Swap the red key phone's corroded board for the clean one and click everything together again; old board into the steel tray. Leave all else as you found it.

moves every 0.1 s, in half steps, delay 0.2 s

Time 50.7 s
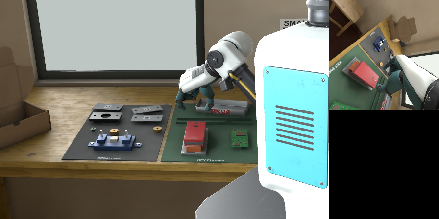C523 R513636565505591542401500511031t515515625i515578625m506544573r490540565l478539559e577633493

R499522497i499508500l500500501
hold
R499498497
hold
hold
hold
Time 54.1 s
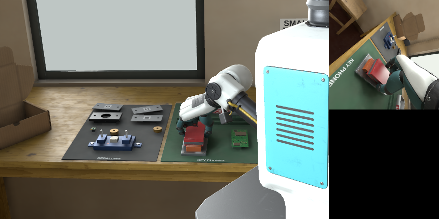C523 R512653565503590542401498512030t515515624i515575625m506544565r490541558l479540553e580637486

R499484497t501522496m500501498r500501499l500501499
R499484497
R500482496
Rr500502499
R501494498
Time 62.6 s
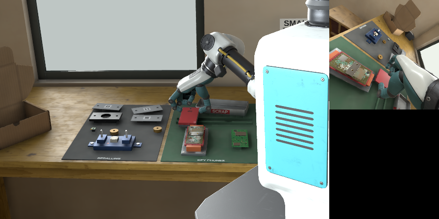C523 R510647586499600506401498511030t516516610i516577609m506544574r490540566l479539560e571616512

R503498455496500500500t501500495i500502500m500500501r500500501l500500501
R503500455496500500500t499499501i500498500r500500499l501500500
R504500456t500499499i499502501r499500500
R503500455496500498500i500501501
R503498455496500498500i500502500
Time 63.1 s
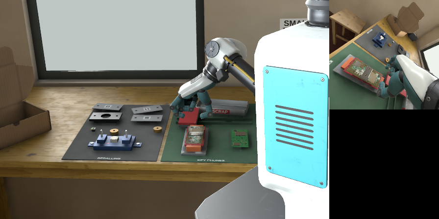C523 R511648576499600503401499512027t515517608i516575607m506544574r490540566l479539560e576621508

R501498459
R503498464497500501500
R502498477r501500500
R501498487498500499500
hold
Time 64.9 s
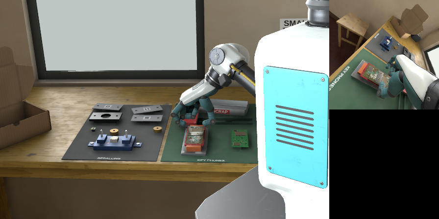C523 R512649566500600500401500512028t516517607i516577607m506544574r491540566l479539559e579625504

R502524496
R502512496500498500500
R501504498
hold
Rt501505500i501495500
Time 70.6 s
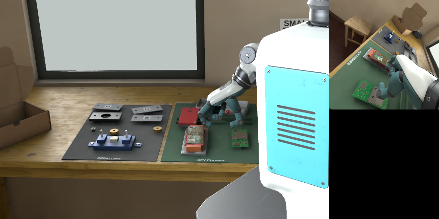C523 R528650566499600493401500510031t516515607i516578608m506543574r490540566l478539560e598620507

R459494499496500500500
R481496498
hold
hold
hold
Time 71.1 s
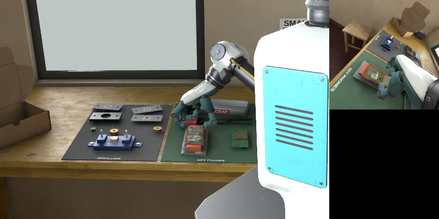C523 R512650566499599486401500511031t516515607i516578608m506543574r490540566l478539560e578622507

hold
R501512498
R501524498
R502532496
R502522496
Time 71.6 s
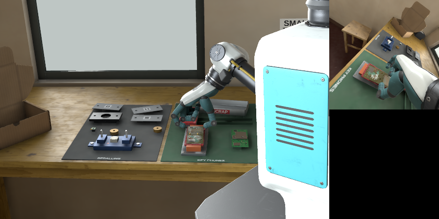C523 R512652566499599486401500511031t516515607i516578608m506543574r490540566l478539560e578622507

R502512496
hold
R499498497
Rt500505499i500495500
R499496497
Ri501495500
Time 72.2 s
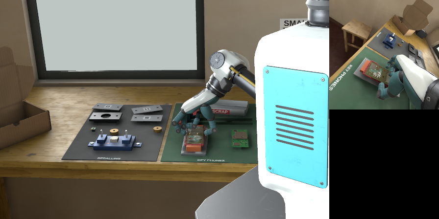C523 R513656566499599486401500511031t516515607i516578608m506543574r490540566l478539560e578623506

Rt500501500i500499500
Rt500503499i501497499m500500498r500500499l501500499
R499496497500498500500t500505499i501496499m500500497r500500497l501500497
Rm500500497
Ri500497499m500500497r500500497l501500497
R499498497500500500500t500504499i500496499m500500497r500500497l500500497
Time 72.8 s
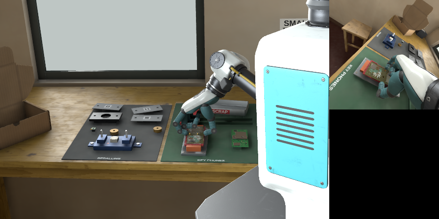C523 R513656566499599486401500511027t517517607i517574607m506543572r490540564l479539558e578623506

Rm500500497
Rm500500497r500500497l500501498
Rm500500497r499501498
Rl500501499
Rm500501498r500501499l500501499
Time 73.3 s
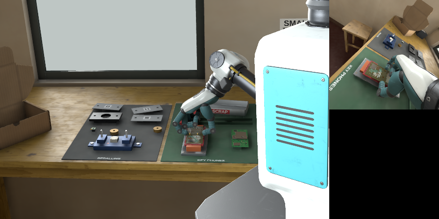C523 R512656566498599486401500510024t517519607i517573607m506543567r491540559l479540554e578623506

hold
hold
R501488498r499501499
R501476498
R503456503499506502500
R509444513498516504500
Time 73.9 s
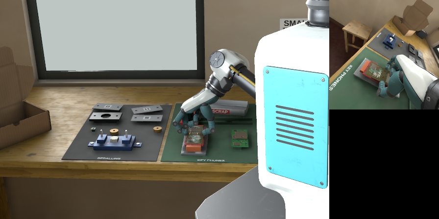C523 R512654566498599486401500510025t517519607i517573607m506544565r490542558l478541553e578623507

R520454538497536507500
R530476560493554510500
R537494574492566512500
R538498576492570512500
R536496576492570512500
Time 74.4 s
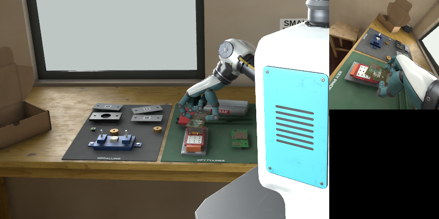C523 R517647576488598484409495541025t517519607i517573607m506544565r490542558l478541553e586620510

R537496574492570514500
R535496573492570512500
R535498573492570512500
R535498573492570512500
R535498573492570512500
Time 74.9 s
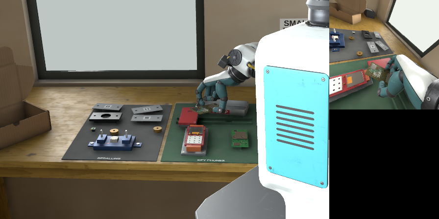C523 R525647595470595489446493584025t517519607i517573607m506544565r490542558l478541553e590619510

R535496573492570512500
R533496572492570512500
R534496570492568512500
R530500564493564510500
R524506550495552506500
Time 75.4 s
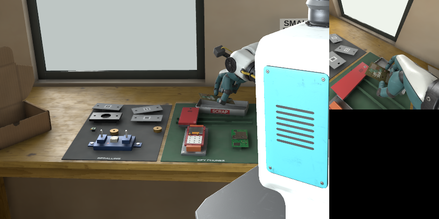C523 R532647612459591501495496600025t517519607i517573608m506544565r490542558l478541553e585617512

R515512531498534505500
R507510514499518502500
hold
hold
hold
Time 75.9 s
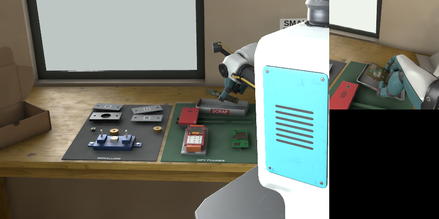C523 R536649622456589512527500596025t517519607i517573608m506544565r490542558l478541553e576614515

hold
hold
R500496496
hold
R500496496
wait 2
R500512496
R500528496500502500500
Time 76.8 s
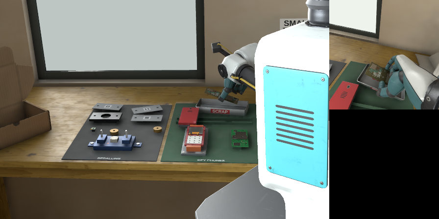C523 R536649622456589512527500596025t517519607i516573608m506544565r490542558l478541553e575614514

R500534496
R500522496t499503499i501496499
R500510496t499501500i500499500
R502502496t500499500i500501500
Rt499497501i499503500
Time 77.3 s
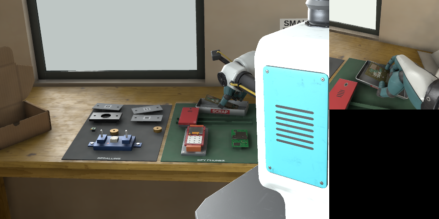C523 R536656621457589512528500596025t516519607i517573608m506544565r490542558l478541553e574615513

hold
Ri500502500
hold
Rt500498500
hold
Rt500498500
Rt499498500
hold
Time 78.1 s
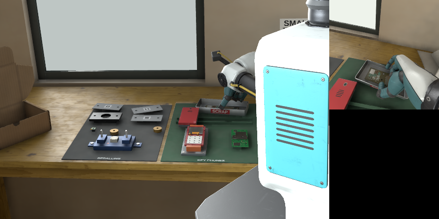C523 R536656622456589512528500596029t516516607i516576608m506544565r490542558l478541553e574615514

hold
R500478496
R500458496502498501500
R502444486503488499500t501500500i499501500
R504446471504476495500t500500501i499502500m500499505r500500503l500500502
R505466450506456492500t500500501m500499507r500500504l500499503
R507486435507442490500t499500500m500500506r500499503
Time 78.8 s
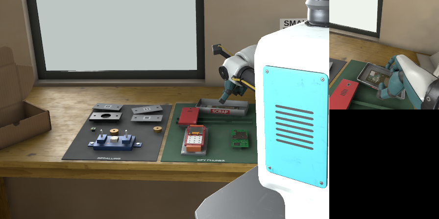C523 R537648619457590510521499598030t516515608i516577608m506544566r490542558l478541553e579615513

R508502424508434488500t500500499i500501500m500500504r500500502l500500502
R508504424508432488500m500500503r500500502l500500502
R508504424508430488500r500500502
R508502424508430488500r500500502l501500502
R506504424508430488500r500500502
